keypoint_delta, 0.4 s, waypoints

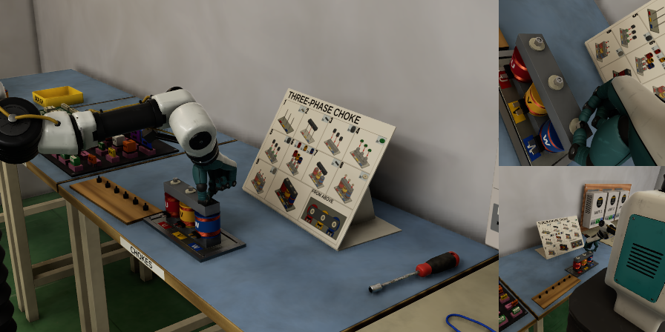R -92 562 1275, -1 100 0, 31 0 95, 2, tips 17 32 106, 19 56 109, 6 43 74, -10 41 65, -21 39 59. Base. Camera 663, 0 35 94, 100 1 0

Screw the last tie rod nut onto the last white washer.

R500501499501500504500500495t501505498i501496497m500500495r500500496l501500497 B500500500
